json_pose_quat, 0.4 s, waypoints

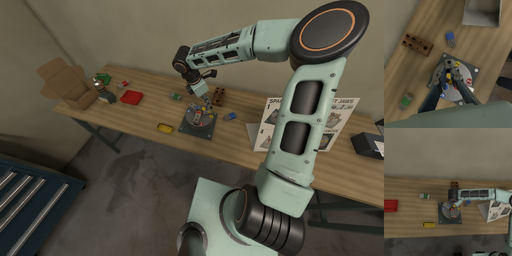R 482 229 1018, 28 -33 -90, -76 -65 0, 12. Base. Camera -13 156 1517, 52 17 -84, 31 -95 0
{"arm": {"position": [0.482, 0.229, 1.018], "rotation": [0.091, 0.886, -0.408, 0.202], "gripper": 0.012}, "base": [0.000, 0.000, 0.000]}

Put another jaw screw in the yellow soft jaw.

{"arm": {"position": [0.483, 0.227, 1.011], "rotation": [0.088, 0.886, -0.409, 0.199], "gripper": 0.000}}
